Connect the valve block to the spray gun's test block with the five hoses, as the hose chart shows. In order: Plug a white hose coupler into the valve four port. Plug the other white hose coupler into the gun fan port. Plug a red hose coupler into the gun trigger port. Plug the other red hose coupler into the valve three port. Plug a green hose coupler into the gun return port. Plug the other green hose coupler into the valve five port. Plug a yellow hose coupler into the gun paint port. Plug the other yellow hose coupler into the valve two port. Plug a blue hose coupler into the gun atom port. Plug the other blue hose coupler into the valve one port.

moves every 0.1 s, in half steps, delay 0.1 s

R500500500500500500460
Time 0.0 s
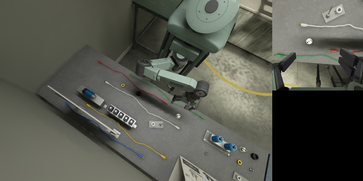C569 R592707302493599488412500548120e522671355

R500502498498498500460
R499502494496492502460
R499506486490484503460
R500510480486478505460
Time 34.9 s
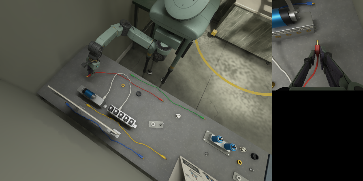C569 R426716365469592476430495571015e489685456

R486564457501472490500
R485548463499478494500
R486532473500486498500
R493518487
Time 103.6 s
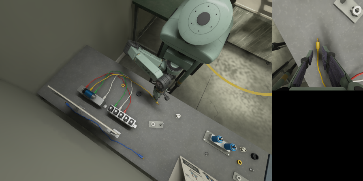C569 R555724322506599492418500443028e503680401

R500530500e500530500
hold
hold
hold
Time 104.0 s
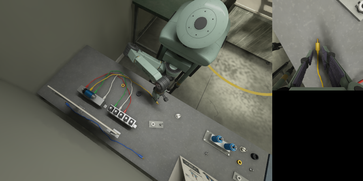C569 R555729322506599492418500443028e503687401

hold
hold
R500514496
R497530492500498500500
R497538492
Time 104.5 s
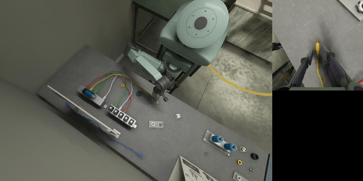C569 R555730321506599492418500443028e502687401

R500532496500498500472
R504520502
R504508504
R502500504
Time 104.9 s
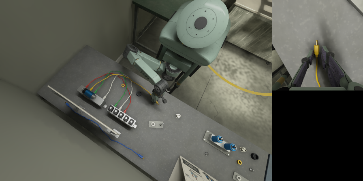C569 R555737321506599492419500442021e501689400

hold
hold
hold
hold
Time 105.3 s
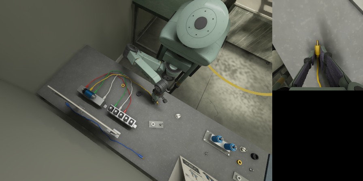C569 R555737321506599492419500442015e501689400

R500484500
R496464498498504500500
R480440496496512504500
R463424495495520506500
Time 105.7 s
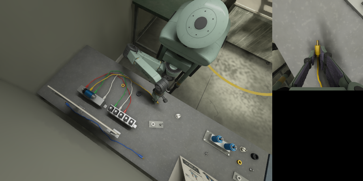C569 R555733321506599491418500443014e502688400

R447414493495528508500
R437414491493534511500
R429418486491538513500e519470510
R428428480489538513500e506486497
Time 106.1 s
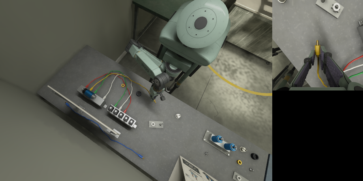C569 R545716319498599486409493460014e507681405

R423446473489536513500e506486495
R419460465487536513500e501492492
R416480459483534512500e497502494
R413494451481534510500e487516489
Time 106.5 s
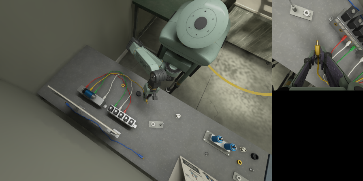C569 R529704314485597481403483486014e508678405

R424514454482534506500e485520489
R436530457482536502500
R455546466484538497500
R472554474487536491500
